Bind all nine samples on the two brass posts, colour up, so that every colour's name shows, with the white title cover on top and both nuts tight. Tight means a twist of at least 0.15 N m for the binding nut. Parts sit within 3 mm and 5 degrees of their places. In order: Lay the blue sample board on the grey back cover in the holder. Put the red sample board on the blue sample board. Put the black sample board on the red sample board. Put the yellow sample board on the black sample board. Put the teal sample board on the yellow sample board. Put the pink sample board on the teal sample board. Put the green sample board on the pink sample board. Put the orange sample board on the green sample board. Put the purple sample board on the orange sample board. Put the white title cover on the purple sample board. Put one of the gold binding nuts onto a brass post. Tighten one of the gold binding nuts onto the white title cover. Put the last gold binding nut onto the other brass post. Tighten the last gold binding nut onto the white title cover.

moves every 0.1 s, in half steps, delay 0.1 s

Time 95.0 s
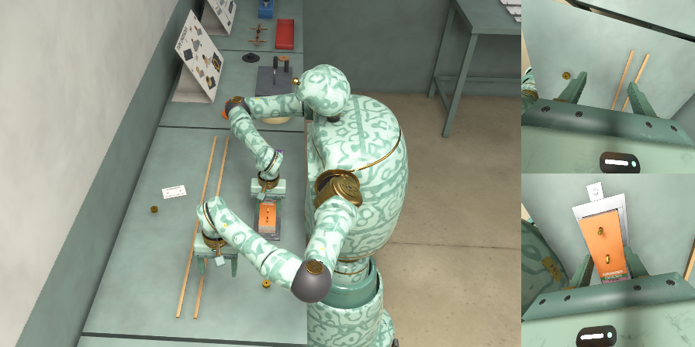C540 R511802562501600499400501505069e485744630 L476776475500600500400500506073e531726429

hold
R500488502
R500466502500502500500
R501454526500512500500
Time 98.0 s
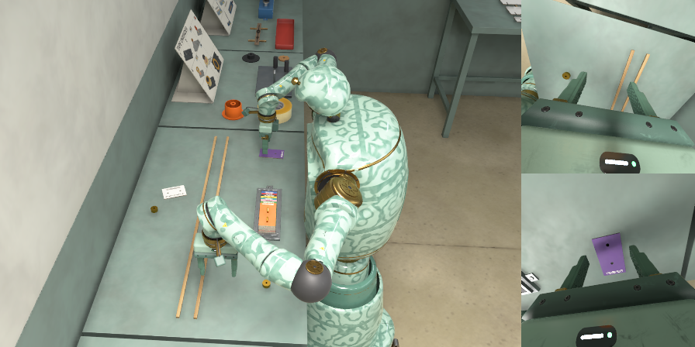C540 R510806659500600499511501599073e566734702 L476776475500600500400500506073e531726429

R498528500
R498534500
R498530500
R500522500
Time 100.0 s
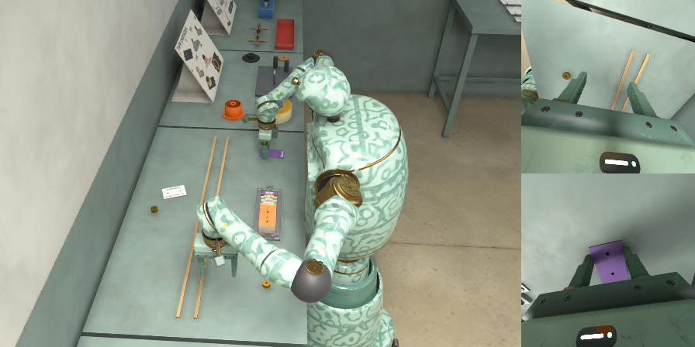C540 R510814659500600499512501599054e564735702 L476776475500600500400500506073e531726429

R478430470500480500500
R462422442500462500500
R451430416500448500500
R451446398500442500500e367516477
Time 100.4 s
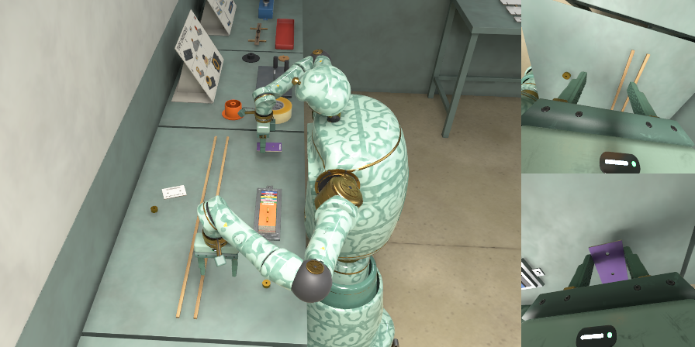C540 R504799651499600499494501600054e553737701 L476776475500600499400500506073e531726429

R463468383500440500500e354510462
R476486376500442500500
R493498373500442498500
R503500371498442500500
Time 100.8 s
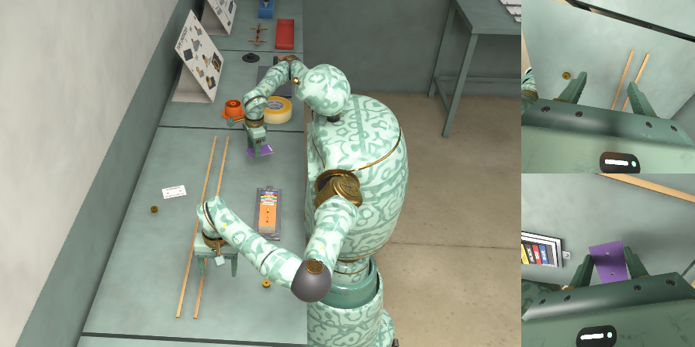C540 R497793626500600500453500588054e522740691 L476776475500600499400500506073e531726429

R517500372498442500500
R530498372498438500500
R541498376498434500500
R545500379498432498500
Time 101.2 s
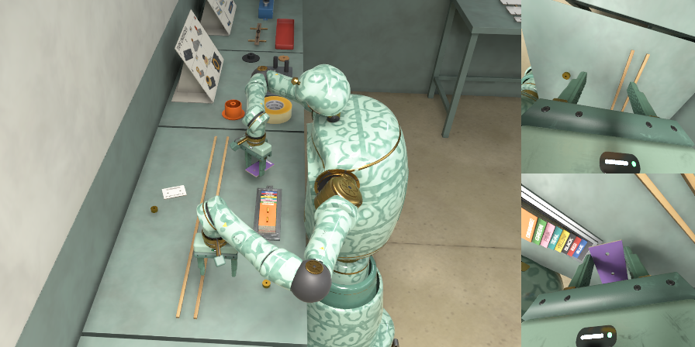C540 R502793600500600500420500560054e499741669 L476776475500600499400500506073e531726429

R536500381498432498500
R522500386498434498500
R510498408498450500500
R504498438498466500500
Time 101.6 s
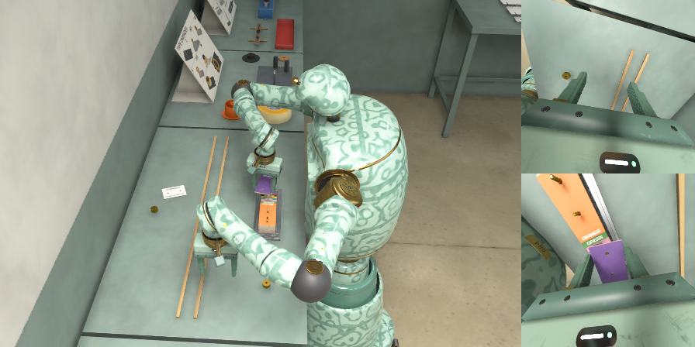C540 R508793576500600500401500516054e487739643 L476776475500600499400500506073e531726429

R500498469
R500500490498494498500
hold
hold
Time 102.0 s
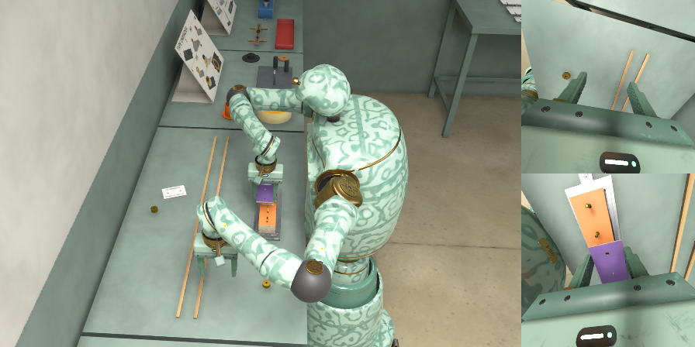C540 R508793570501600499400501505054e486739640 L476776475500600499400500506073e531726429

hold
hold
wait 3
R504498479
R506498456
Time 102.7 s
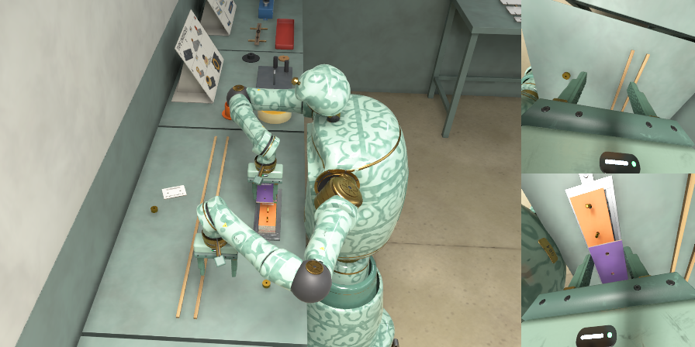C540 R508793569501600499400501505054e485739638 L476776475500600499400500506073e531726429

R508500435
R508502429
R508502439
R506502456e501512455
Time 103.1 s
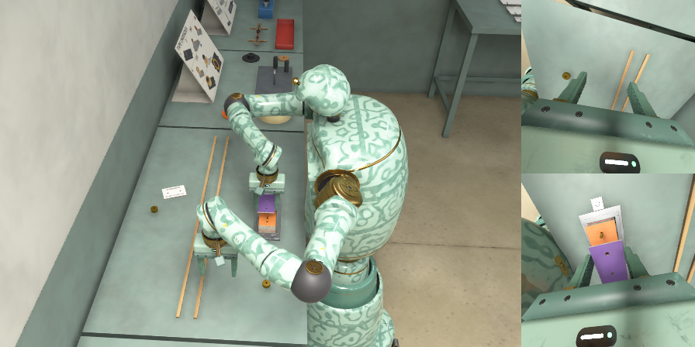C540 R510794555501600499400501505054e484739623 L476776475500600500400500506073e531726429

R503504475
R502506487
R501508496500502500500
R502508500
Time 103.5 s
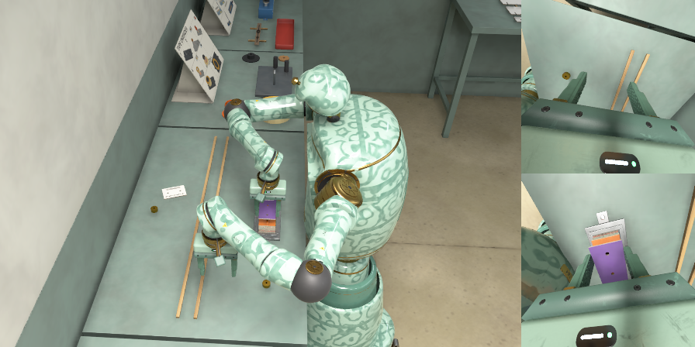C540 R510795552501600499400501506054e484741620 L476776475500600500400500506073e531726429

R502508502500500500500
R500510500
R500520500
R500530500
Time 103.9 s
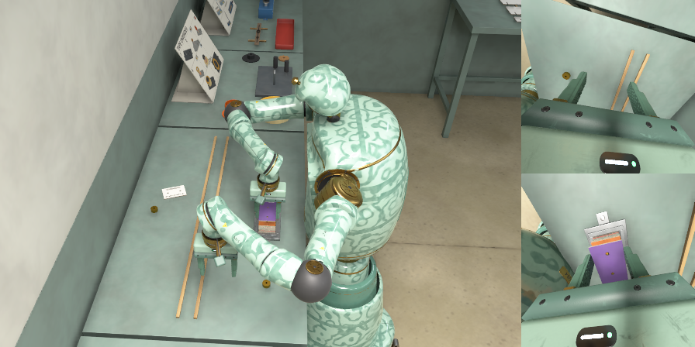C540 R510798552501600499400501506054e485743620 L476776475500600500400500506073e531726429

R500526500
R502514502
hold
hold
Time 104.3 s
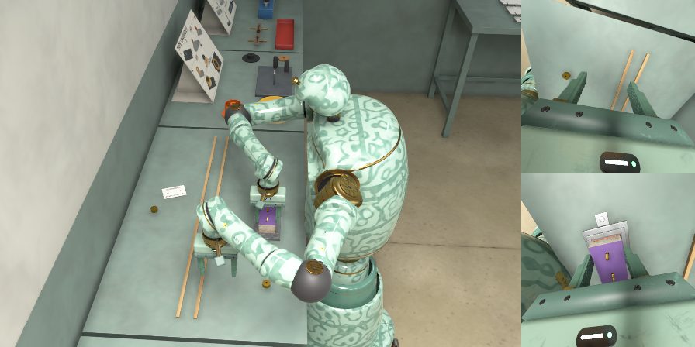C540 R510801552501600499400501506054e485745620 L476776475500600500400500506073e531726429

R500500500
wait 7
R500500500500500500519
hold
hold
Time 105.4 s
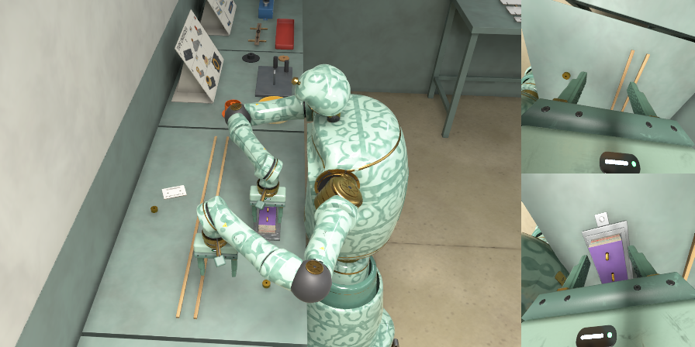C540 R510802551501600499400501506073e485745620 L476776475500600500400500506073e531726429

hold
R502494500
R502478500
R500462500
R500458500
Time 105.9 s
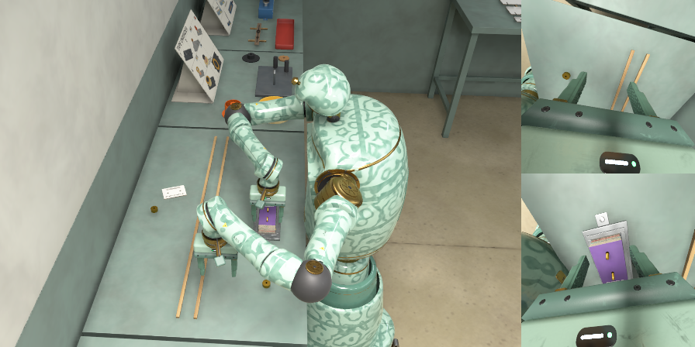C540 R510799551501600499400501506073e485742620 L476776475500600500400500506073e531726429

R500462500
R502478500
R502492500500500502500
hold
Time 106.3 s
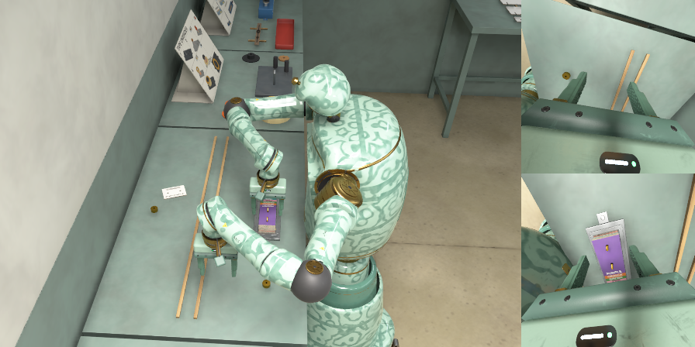C540 R510792551501600499400501506073e484739619 L476776475500600500400500506073e531726429

R500500502
B500500501
B499499507
B496496518
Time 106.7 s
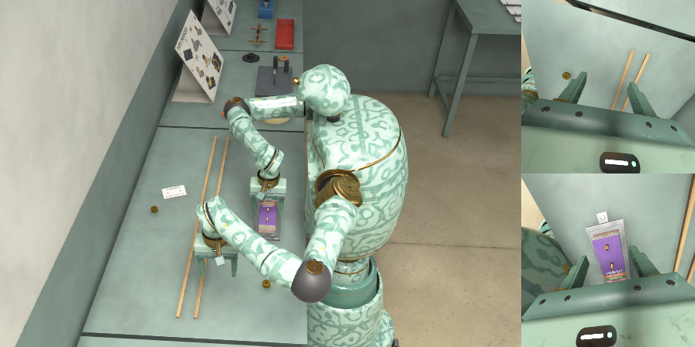C540 R510792551500600499400500506073e484739619 L476776475500600500400500506073e532726429

B494494531
B492492544
B490490554
B488488563
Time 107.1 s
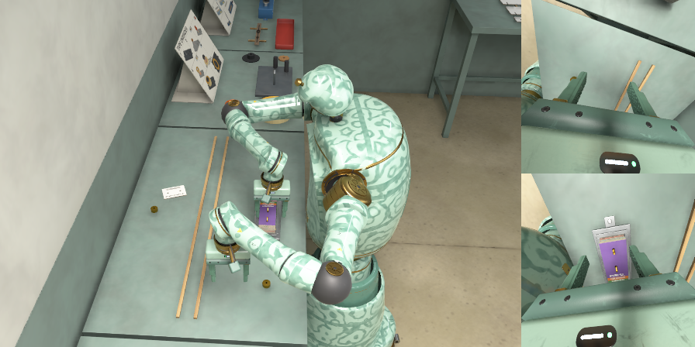C540 R514792547500600499400500495073e481739610 L488776467500600500400500496074e551726427

B487486571
B487484576
B486484579
L500498502 B485484579
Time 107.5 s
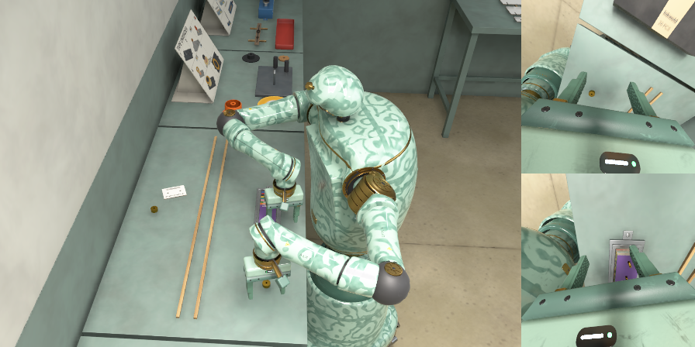C540 R525792539500600499403500475073e479739594 L515776456500600500403500475074e587726430

B486485578
B487485575
B487486569
B488488561
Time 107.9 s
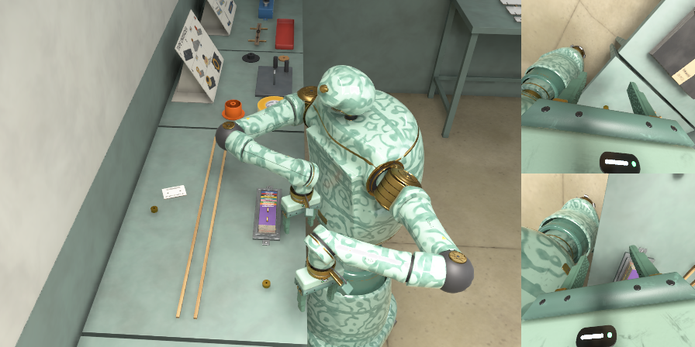C540 R536792534501600500410500456073e480739581 L543775451500600500410500457074e614726438

B491490552
B493492541
B495495529
B497498516
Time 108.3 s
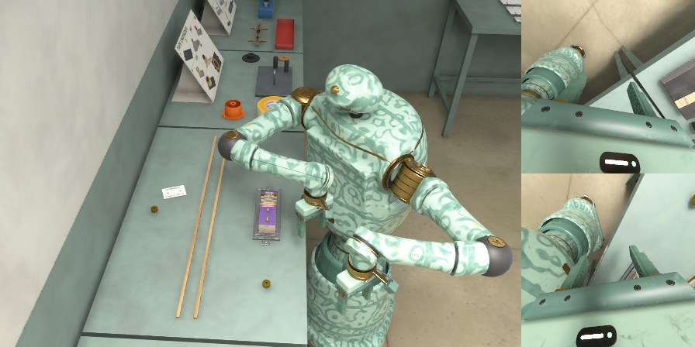C540 R545792532501600500418500443073e482739569 L565775451500600500418500443073e637726449

hold
hold
hold
hold
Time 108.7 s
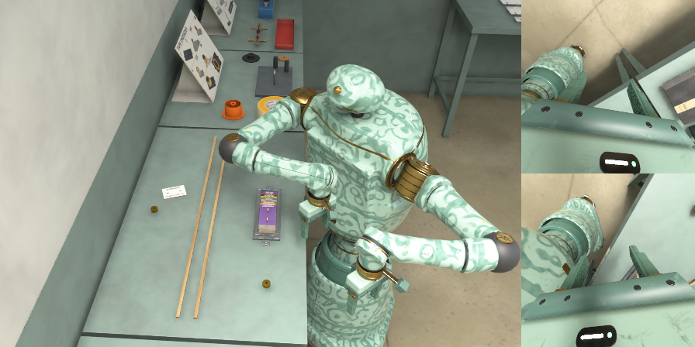C540 R547793531501600500420500440073e483739567 L569776451500600500419500441073e641726451

hold
R480500512500510500500
R456500527500520500500
R427500545500534500500
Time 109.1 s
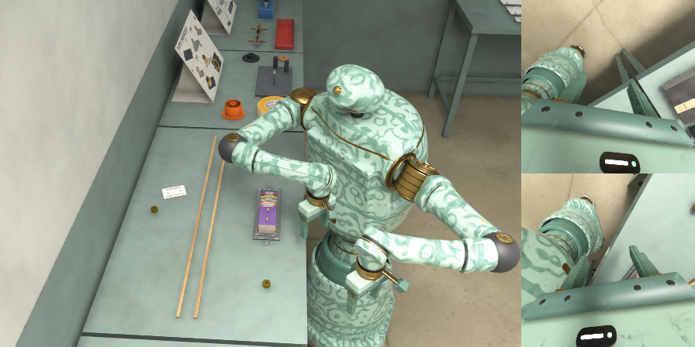C540 R544793533501600500417500444073e480739571 L569776450500600500419500441073e641726451

R407500557500544500500
R394500564500548500500
R391500566500550500500
R391500568502552500500e457506635
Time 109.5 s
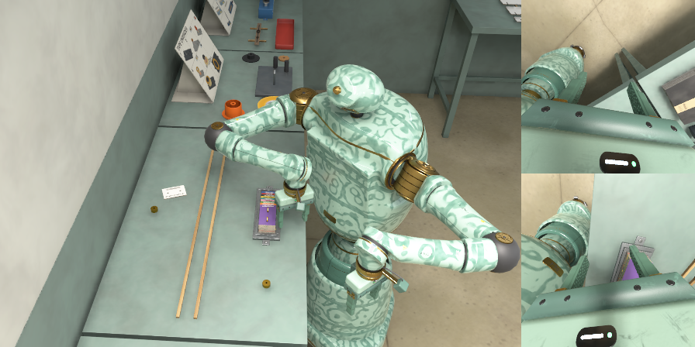C540 R524793544501600499404501472073e466740594 L569775451500600500419500441073e641726451

R391500568502552502500e470506636
R391500568502550502500
R389500567500550502500
R389500567500552502500
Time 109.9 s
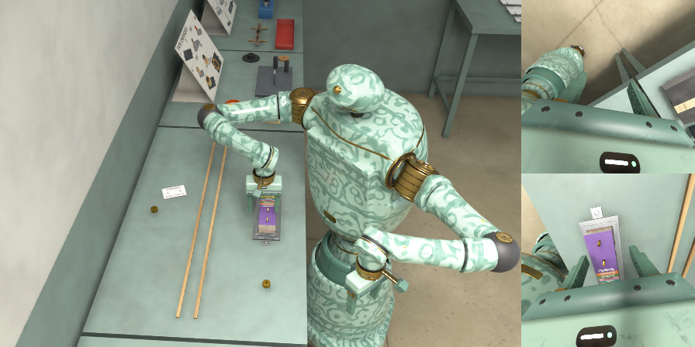C540 R501793558501600499400501509073e462741623 L569775451500600500419500441073e641726451

R389500567502552502500
R389500567502552500500
R391500566500552500500
R391500566500552502500
